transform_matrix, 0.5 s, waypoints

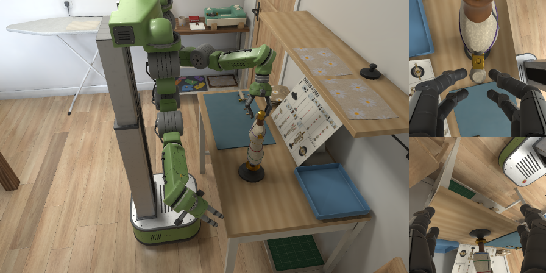R 178 -568 121, 36 37 -86, -64 76 6, 126, tips 18 -74 147, 18 74 147, -18 74 147, -18 -74 147. L 470 -225 279, -6 -24 -97, -97 24 0, 32, tips 19 24 147, 18 -24 147, -18 -23 147, -18 24 147. Base. Camera 84 -1189 1049, 12 74 -67, 99 -15 1
right matrix: -0.677 -0.643 0.359 0.178 -0.529 0.764 0.369 -0.568 -0.512 0.060 -0.857 0.121; gripper: 0.126; thumb: 0.018 -0.074 0.147; index: 0.018 0.074 0.147; middle: -0.018 0.074 0.147; ring: -0.018 -0.074 0.147
left matrix: -0.235 -0.970 -0.060 0.470 -0.939 0.242 -0.243 -0.225 0.250 -0.001 -0.968 0.279; gripper: 0.032; thumb: 0.019 0.024 0.147; index: 0.018 -0.024 0.147; middle: -0.018 -0.023 0.147; ring: -0.018 0.024 0.147
base: 0.000 0.000 0.000

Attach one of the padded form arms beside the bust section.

right matrix: -0.677 -0.643 0.359 0.178 -0.530 0.764 0.369 -0.568 -0.511 0.060 -0.857 0.121
left gripper: 0.006; thumb: 0.019 0.017 0.146; index: 0.018 -0.016 0.147; middle: -0.018 -0.012 0.147; ring: -0.018 0.012 0.147
